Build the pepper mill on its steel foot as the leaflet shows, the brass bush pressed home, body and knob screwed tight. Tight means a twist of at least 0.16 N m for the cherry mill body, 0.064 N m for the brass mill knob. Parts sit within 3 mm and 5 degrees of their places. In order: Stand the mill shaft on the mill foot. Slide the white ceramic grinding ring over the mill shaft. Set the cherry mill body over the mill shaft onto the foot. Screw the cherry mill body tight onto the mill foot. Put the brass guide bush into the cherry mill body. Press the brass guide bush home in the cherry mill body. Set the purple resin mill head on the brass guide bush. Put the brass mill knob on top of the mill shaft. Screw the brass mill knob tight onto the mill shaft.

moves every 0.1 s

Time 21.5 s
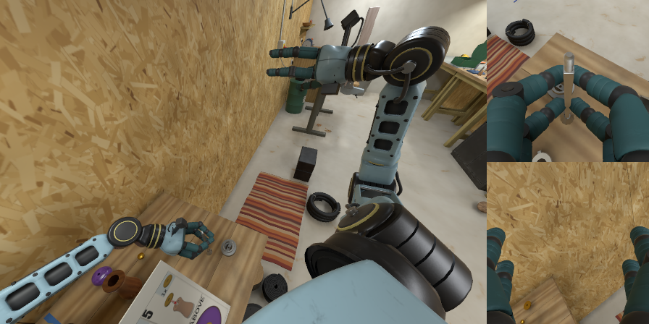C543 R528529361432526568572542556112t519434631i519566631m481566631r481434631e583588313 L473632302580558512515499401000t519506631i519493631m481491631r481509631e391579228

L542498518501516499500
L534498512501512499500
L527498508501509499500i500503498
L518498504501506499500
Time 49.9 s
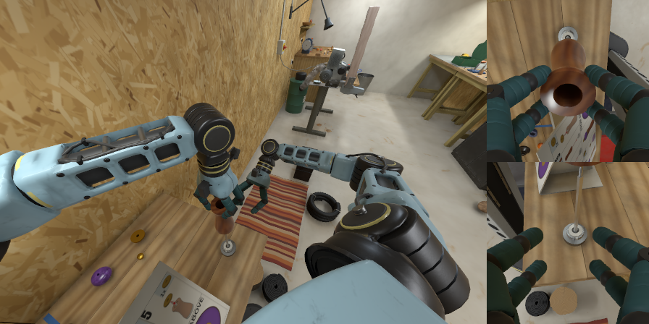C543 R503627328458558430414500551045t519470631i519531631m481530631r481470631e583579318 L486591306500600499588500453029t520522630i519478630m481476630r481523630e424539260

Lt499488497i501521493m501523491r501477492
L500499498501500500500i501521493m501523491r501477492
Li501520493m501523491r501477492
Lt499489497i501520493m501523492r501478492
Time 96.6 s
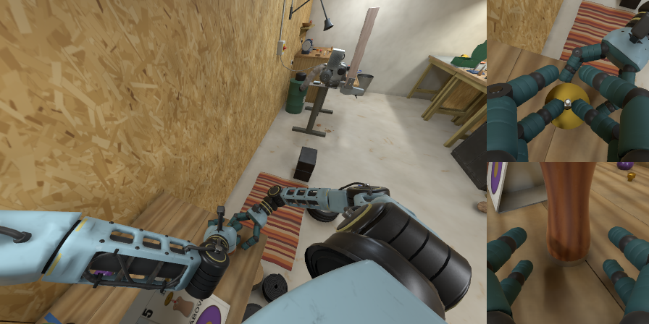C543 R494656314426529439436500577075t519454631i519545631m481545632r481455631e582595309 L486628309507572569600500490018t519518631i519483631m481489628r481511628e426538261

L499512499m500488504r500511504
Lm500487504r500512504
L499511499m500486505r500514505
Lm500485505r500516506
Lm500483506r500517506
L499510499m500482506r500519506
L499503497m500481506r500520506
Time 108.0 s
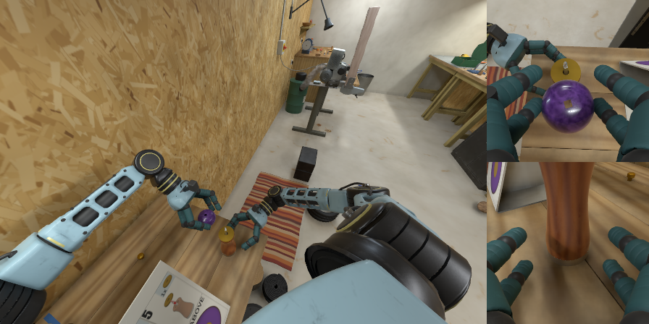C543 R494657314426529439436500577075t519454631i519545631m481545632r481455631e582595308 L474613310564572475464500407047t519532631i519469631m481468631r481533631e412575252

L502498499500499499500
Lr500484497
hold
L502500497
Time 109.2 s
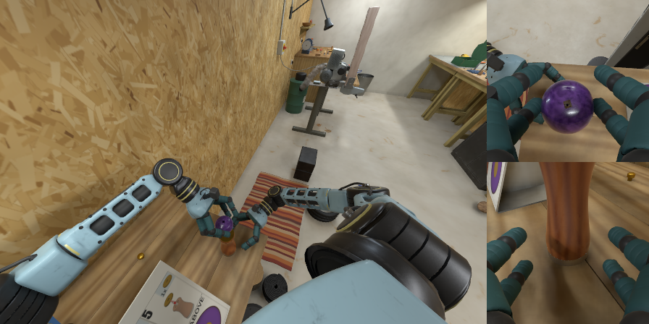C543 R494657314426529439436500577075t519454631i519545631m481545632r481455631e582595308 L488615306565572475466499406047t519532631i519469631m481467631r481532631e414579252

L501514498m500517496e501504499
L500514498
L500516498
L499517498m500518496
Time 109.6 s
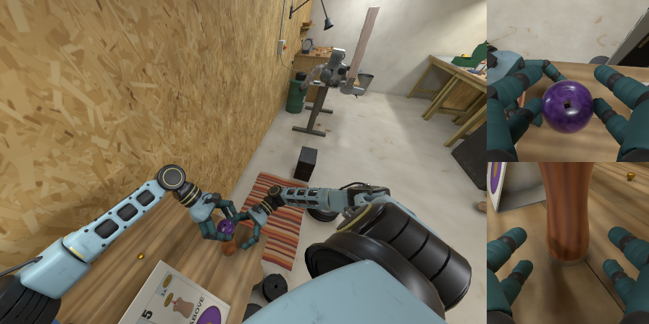C543 R494656314426529439436500577075t519454631i519545631m481545632r481455631e583594308 L488620305565572476466499406047t519532631i519469631m481467631r481532631e414580252

L499518499
L499516498
L500510498r500482496
hold
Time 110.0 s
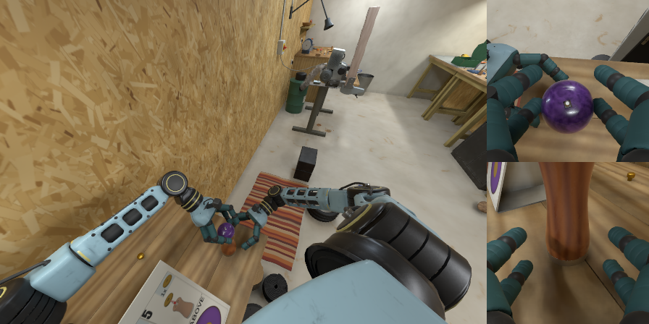C543 R495656314426529439436500577075t519454631i519545631m481545632r481455631e583594308 L488626305565572476466499406047t519532631i519469631m481467631r481532631e415583251

Lm500519496
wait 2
Lt500512500i500488500m500506499r500495499
Lt500513500i500487500m500503500r500498500
Li500488500m500501500r500501500
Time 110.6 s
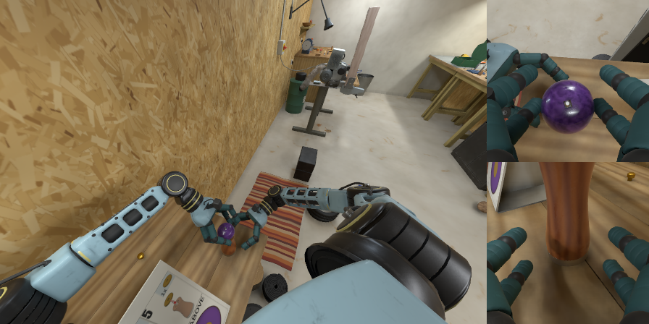C543 R494656314426529439436500577075t519454631i519545631m481545632r481455631e582595308 L488626306565572476466499406062t519540632i519462631m481467631r481533631e415583251

Lm500499500r500502500
Lm500497500r500504500
Lm500495500r500505500
Lm500493500r500508500
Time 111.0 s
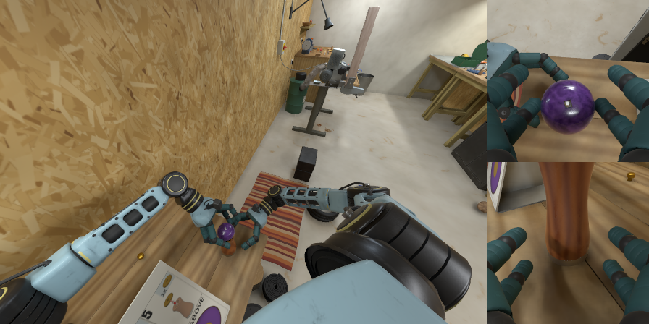C543 R494656314426529439436500577075t519454631i519545631m481545632r481455631e583594308 L488626305565572476466499406073t519545631i519456631m481464631r481536631e415583251

Lm500492500r500508500
Lm500493500
hold
hold
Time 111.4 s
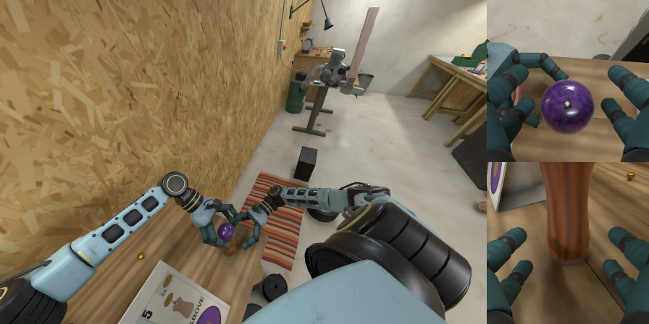C543 R494656314426529439436500577075t519454631i519545631m481545632r481455631e583594308 L488626305565572476466499406073t519545631i519456631m481456631r481544631e415583251

hold
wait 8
R501492500499503501500t500502500i500496500m500497500r500503500 L497496500
R503479502498507504500t500507500i500488500m500490500r500511500 L491490502
R505467503496509506500t500503500i500495500m500496500r500505500 L485483504
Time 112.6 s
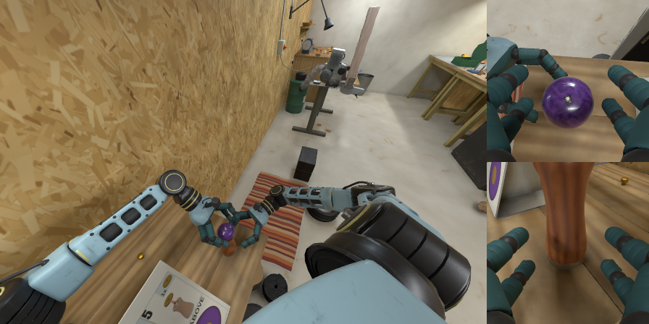C543 R495652314423526442440500580065t519458631i519540631m481540632r481460631e585593307 L487625306565572476466499406073t519545631i519456631m481456631r481544631e415582251

R506459503494508507500t500499500i500502500m500502500r500498500e520483493 L481478505
R508455501494506507500t500497500e521484490 L472479504501498502500t500489500i500512500m500512500r500488500
R511454499495505507500e522483487 L459488501502493507500
R511462497497504506500e519484489 L449501495503488511500t500489500i500512500m500512500r500488500
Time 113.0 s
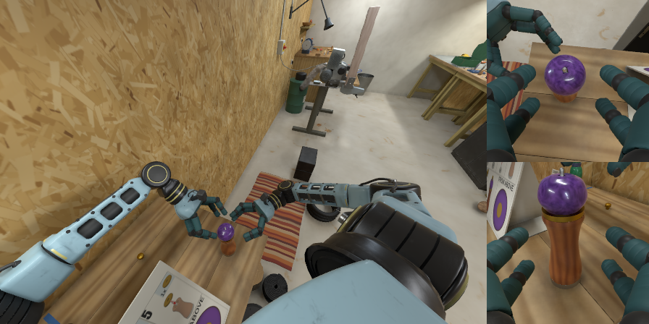C543 R498638315417517447447500585071t519456631i519543631m481544632r481456631e592586304 L476619308563575480471499404055t519536631i519464631m481465631r481535631e410579250

R507476497498502504500 L444516490504485514500t500499500i500502500m500502500r500498500
R503489497 L443525487504484516500t500490498i500515497m500515497r500485497
L443529486503484517500t500495500i500505500m500505500r500495500e470495469
L443528487501483517500t500488498i500516497m500516497r500484497e474492471
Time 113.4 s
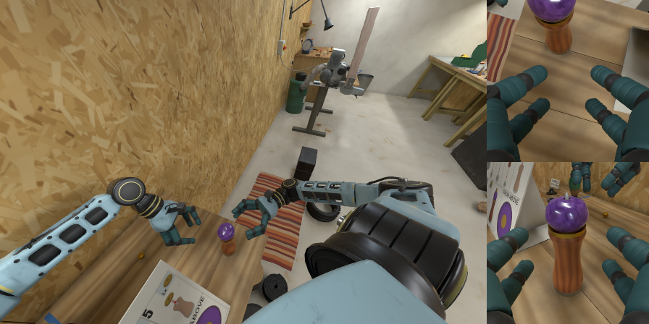C543 R499634315416515448448500585071t519456631i519544631m481544632r481456631e595583303 L456628305550586495490500401038t519528631i519474630m481474630r481526630e398578239

L442526488500483517500t500478493i500531488m500531488r500469488
L442524488500483517500t500501501i500497501m500497501r500503501
L441523489499484518500t500507502
L441523489498484518500
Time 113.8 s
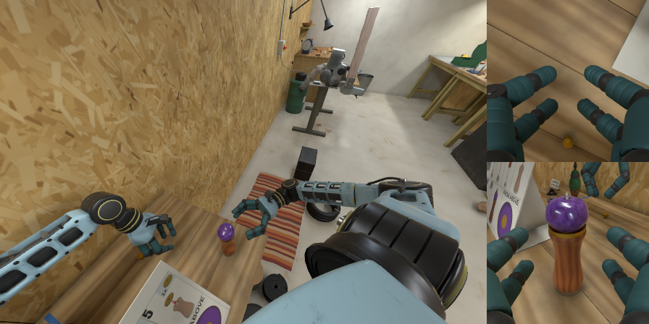C543 R499634315416514448448500585071t519456631i519544631m481544632r481456631e595584303 L433638302530595503512499401034t519526631i519476631m481476631r481524631e390575228

L441522489498483518500i500490502
L441523489497483517500
L442523490496483517500
L445522491495484516500e497496496
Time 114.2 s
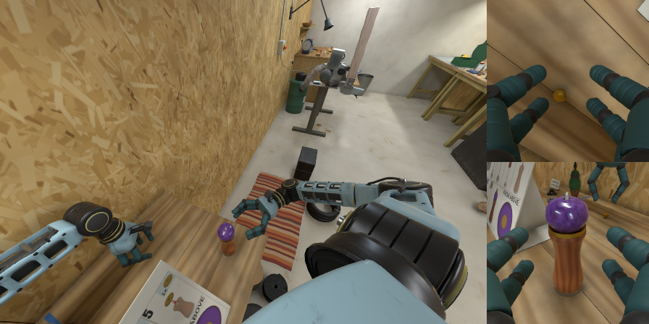C543 R499634315416514448448500585071t519456631i519544631m481544632r481456631e595584303 L415645299513599503530500405039t519528631i519472631m481472631r481528631e388575225

L450519492495486515500
L462514493496489511500
L478508495
hold
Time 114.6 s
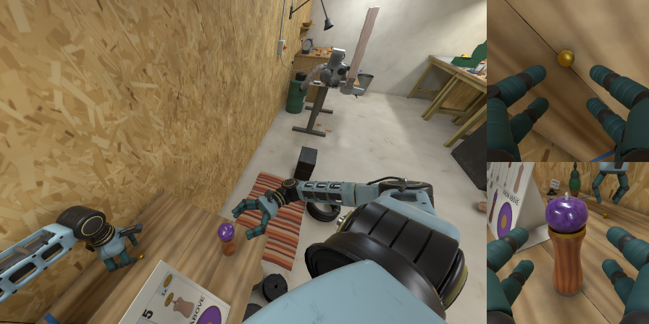C543 R499634315416514448448500585071t519456631i519544631m481544632r481456631e596584303 L403649297501600500541500409039t519528631i519472631m481472631r481528631e388574224

hold
L500500499500500501500
hold
R499499498t500503500i500497500m500496500r500504500 L500501499t500495500i500505500m500505500r500495500
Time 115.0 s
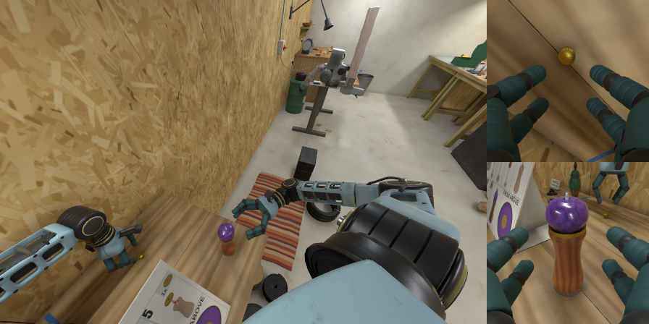C543 R499634315416514448448500585071t519456631i519543631m481544632r481456631e595584303 L403650297500600500541500409038t519527631i519473631m481473631r481527631e388574225

R494500495t500508500i500488500m500489500r500512500e498508496 L500509500t500492498i500512497m500513497r500487497
R488502491t500503500i500497500m500497500r500503500e496516492 L501519500t500496500i500504500m500504500r500496500
R483503488500500501500t500510499i500484498m500485498r500515498e494521489 L501525500500500501500t500490498i500515496m500515496r500485496
R480502486t500498500i500503500m500503500r500497500e493522489 L501525500t500501501i500497501m500497501r500503501
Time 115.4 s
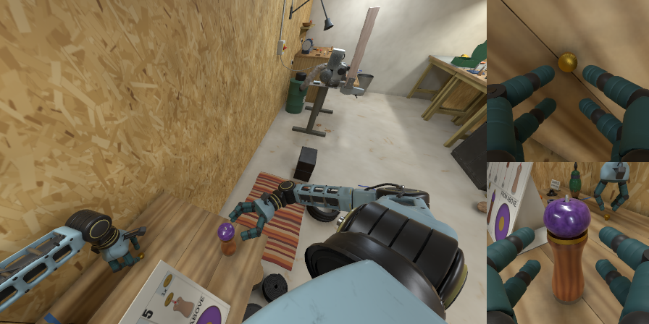C543 R495635313416514448447500585054t519464631i519534631m481535631r481466631e594588301 L403656298500600499541500409020t519519630i519483629m481483630r481517630e389576226

R480501486i500504500m500503500e492518492 L501522499i500497501
R481500487500500500500m500507500 L500518499501500500500t500497501i500501502m500500502r500500502
R484499488r500496500 L500511499t500492498i500511497m500511497r500489497
R486499490 Lt500496500i500503500m500504500r500496500
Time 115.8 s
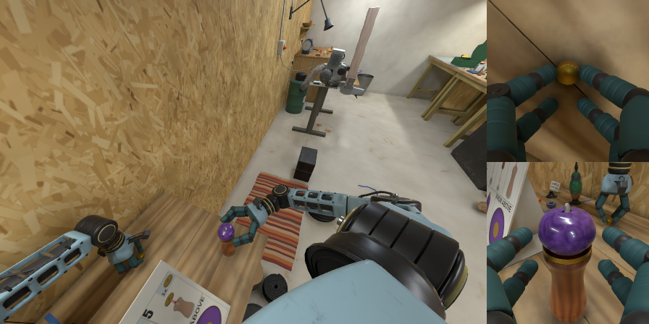C543 R489635309416514448447500585064t519460631i519540631m481540631r481460631e592593299 L403662298500600500541500409017t519517630i519483630m481485630r481515630e391579227

R491499493 Lt500494498i500509497m500509497r500491497
Lt500488495i500519492m500515493r500484493
Lt500484492i500525488m500521489r500479489
Rt500506500i500495500m500495500r500506500 Lt500486494i500523490m500515492r500485492
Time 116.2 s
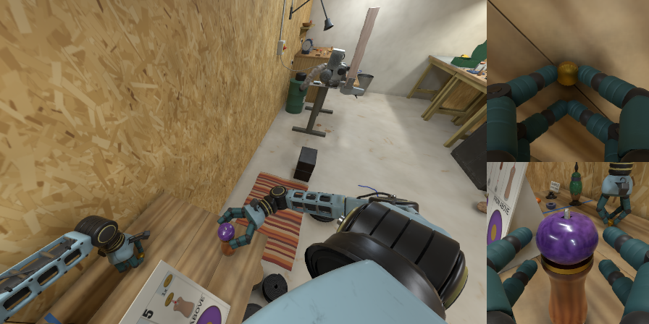C543 R487635308416514448447500585064t519460631i519540631m481540631r481460631e591594299 L403662298500600500541500409015t519515629i519484630m481494626r481505626e391579227

Rt500510500r500510500 Lt500486495m500511495r500489495
Rt500505500m500495500r500505500 Li500522490r500490495
Rt500505500i500495500m500495500r500505500 Li500521491m500510496
Rt500499500i500495500m500495500r500503500 Lt500487495i500520491m500509496r500491496
Rt500501500i500499500m500499500r500501500 Lt500488496i500518493m500507497r500493497
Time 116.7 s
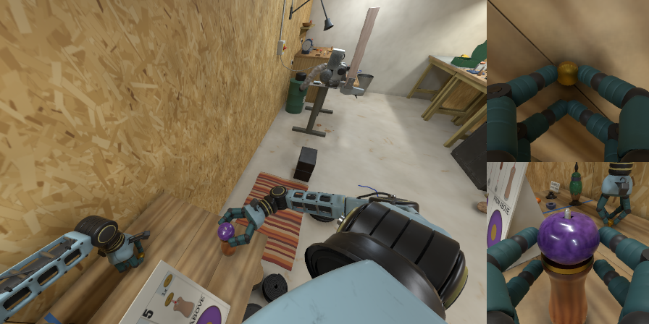C543 R487635308416514448447500585052t519466631i519534631m481533631r481468631e591594299 L403662298500600500541500409015t519515630i519484630m481494627r481506627e391579227

Rt500510498i500486498m500486498r500515497 Lt500490497i500517494m500506498r500494498
Rt500520495i500473493m500473493r500528492 Li500516494m500505498r500495498
Rt500524493i500466489m500468489r500534488 Lt500491497i500514494m500504498r500496498
Rt500518496i500472492m500477493r500525492 Lt500493497i500512495m500502499r500498499
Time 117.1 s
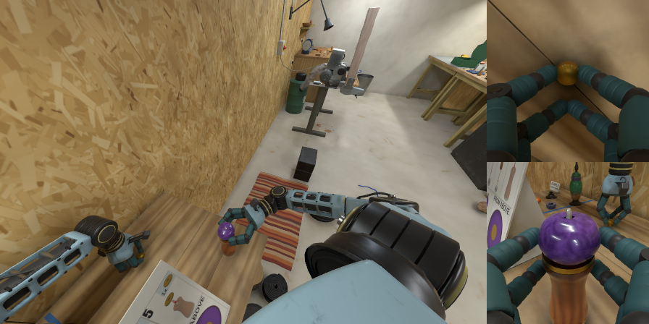C543 R487635308416514448447500585047t519470630i519533631m481529631r481471631e591594299 L403662298500600500541500409016t519516630i519484630m481493627r481506628e391579227

Rt500512498i500478495m500483496r500518495 Lt500494498i500510496m500499500r500501500
Rt500509499i500484497m500489498r500513497 Lt500495498i500509497
Rt500506499i500488498m500493498r500509498
Rt500505499i500490498m500495498r500507498 Lt500494499i500511497m500501500r500499500
Ri500491499m500496499r500506499 Lt500492498i500512496m500503499r500497499
Li500513495m500504498r500496498
Rt500507499i500487498m500492499r500510498 Li500512496m500502499r500498499
Rt500508498i500486497m500491498r500511497 Lt500494498i500509497m500499500r500501500
Rt500508499m500490498 Lt500495498i500508497m500498501r500502501
Rm500491498r500511498 Lt500496499i500507498m500497502r500503502
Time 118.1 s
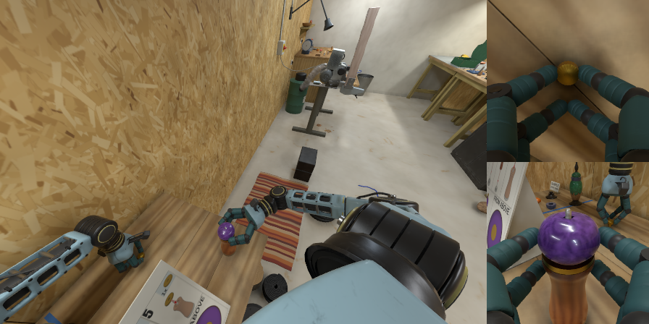C543 R487635308416514448447500585049t519469630i519533631m481530631r481470631e591594299 L403662298500600500541500409016t519516631i519484631m481492628r481508628e391579227

Li500506498m500497501r500503501
L500494499i500507498m500499501r500501501
L500484499m500499500r500501500
L505471499
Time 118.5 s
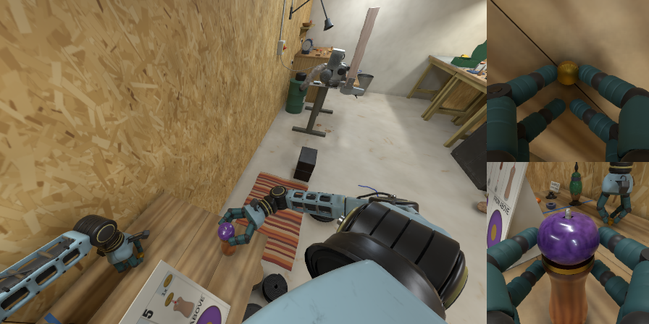C543 R487635308416514448447500585049t519468631i519533631m481529630r481470631e592594299 L403659298500600500541500409017t519516631i519483631m481490629r481510629e390577226

L513461500500499500500i500506498m500499500r500501500
L527459501500497500500t500497499
L541464502500496500500
L552471503499495500500t500496499e505491516
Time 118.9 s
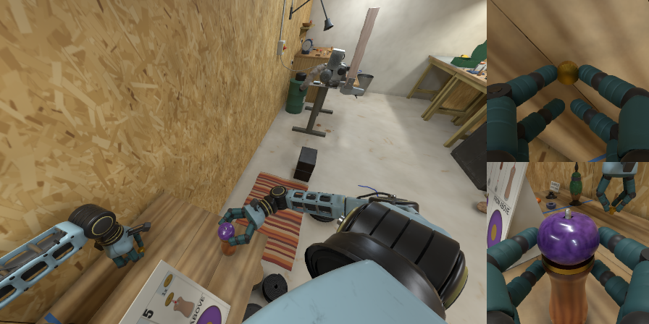C543 R487635308416514448447500585049t519468631i519533631m481529630r481470631e592594299 L411648298499600501543501410017t519516631i519483631m481489629r481510629e389574227

L557474504499495500500i500507498m500501500r500499500
L558474503499494500500t500495498i500508497
L558473503500494499500t499494498i500509497m500502499r500497499
L557471503500494499500m500501500r500499500
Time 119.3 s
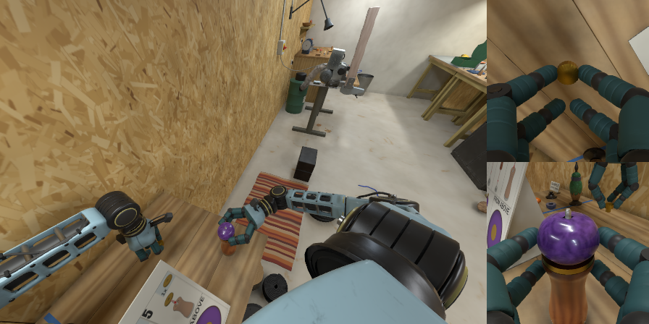C543 R487635308416514448447500585049t519468631i519533631m481529630r481470631e591594299 L430638299499600500549500413016t519516631i519483631m481490629r481510629e392572234

L556470503500494499500t500495499i500508498
L556470503500494500500i500507498
L556469504500495500500t500496499m500499500r500501500e523491529
L555469504500495500500t500497499i500506498m500498501r500502501e527489531
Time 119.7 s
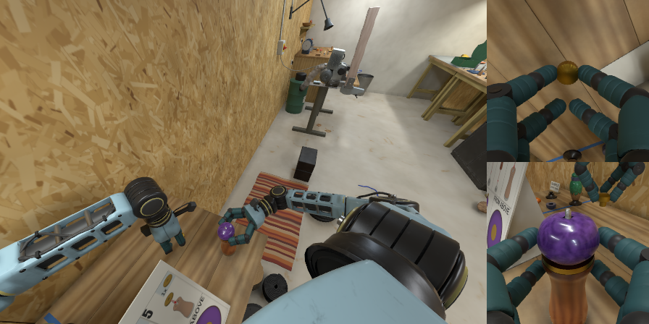C543 R487635308416514448447500585049t519468631i519533631m481529630r481470631e591594299 L449628301499600500555501417017t519516631i519483631m481491629r481509629e399570243

L555470504500495499500i500505499m500497501r500503501e529488530
L556471504500495499500t500498499i500504499m500497501r500504501
L556471504500495499500i500503499m500497501
L554473503501495500500m500497501r500503501
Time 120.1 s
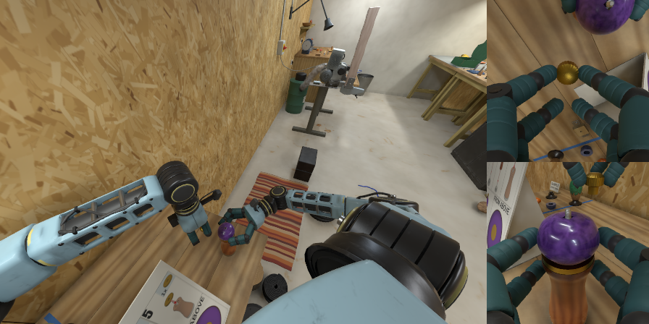C543 R487635308416514448447500585049t519468631i519533631m481529630r481470631e591594299 L468618303499600500560500420018t519516631i519483631m481488630r481512630e410566254

L548475502501496500500t500497499i500505498m500499500r500499500
L536482501t500495499i500509497m500504499r500496499
L521489500t500494498i500510496m500506498r500494498
Li500510497
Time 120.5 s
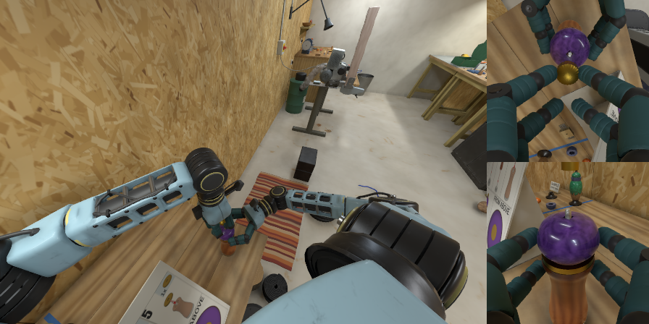C543 R487635307416513448447500585049t519468631i519533631m481529630r481470631e591594299 L482612304499600500563501422017t519516631i519483631m481489629r481510629e420563260

Li500508497m500502499r500498499
Lt500496499i500506498m500498500r500502500
Lt500497499i500505498m500497501r500503501
L500501498t500498500i500504499m500496502r500504502
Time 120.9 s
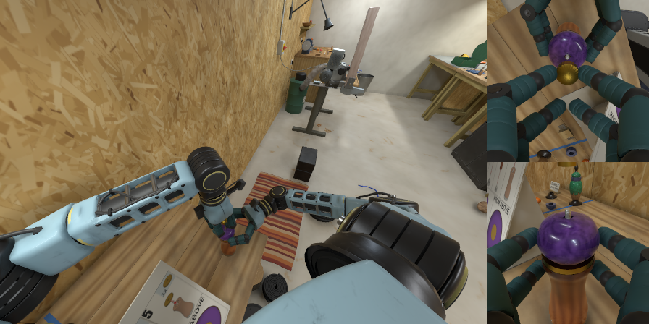C543 R487635307416514448447500585049t519468631i519533631m481529630r481470631e591594299 L483611304499600500563501422017t519516631i519483631m481490629r481510629e420563260

L499508499500500499500m500497501r500503501
L498516499t500497499i500506498m500499500r500501500
L498519499i500505499
L499517498t500497499m500499500r500501500
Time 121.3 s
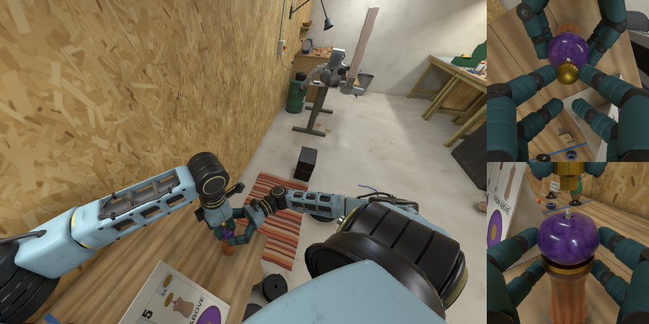C543 R487635307416514448447500585049t519468631i519533631m481529630r481470631e591594299 L482615304500600500563500422017t519516631i519483631m481488630r481512629e420566259

L500513498
L500510498t500496499i499507498m500501500r500499500
Li499507498
Li499507498
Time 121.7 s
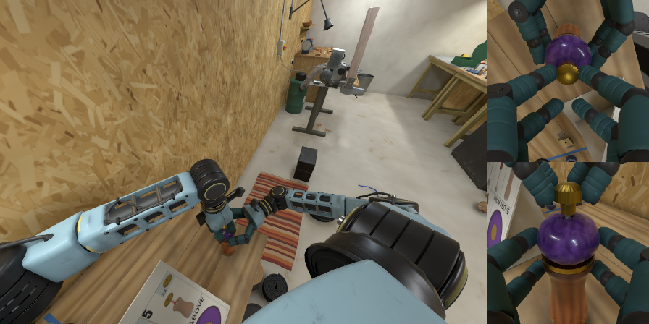C543 R487635307416514448447500585049t519468631i519533631m481529630r481470631e591594299 L482619304500600500563500422017t519516631i519483631m481488630r481512629e420567259

Li499506498
Lt500497499i499505498m500499500r500501500
Li499504499m500498501r500502501
Lt500498499i499504499
L498501501500513500500i499504499
L497501504500536500500t500497499i499505499e500494501
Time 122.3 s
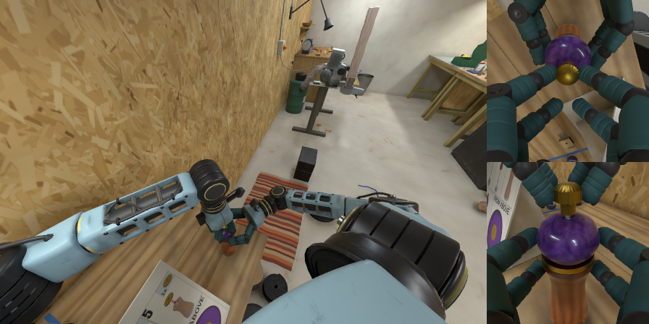C543 R487635308416514448447500585049t519468631i519533631m481529630r481470631e591594299 L482619304500600500560500420017t519516631i519483631m481487630r481513630e420567259

L496501507500558500500t500496499i499507498m500502499r500498499e501492502
L497501509501570500500t500495499i499508498m500503499r500497499e503492503
L499501511501574500500i499508498e506493504
L502500511501575500500i499508498e509495505
